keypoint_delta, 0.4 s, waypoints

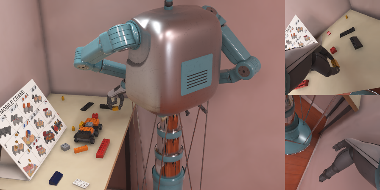R 292 994 1750, 41 91 -4, -78 38 50, 96, tips 15 -12 123, 21 106 124, 4 106 125. L -152 922 1683, 0 100 1, 99 0 11, 14, tips 15 -26 124, 15 -67 125, 6 -44 63. Base. Camera 982, 0 45 89, 100 1 0

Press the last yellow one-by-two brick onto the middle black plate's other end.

R500500500t500500500i500500500 L462487418480500509518500489t501483495i502516495m500500500 B500500500
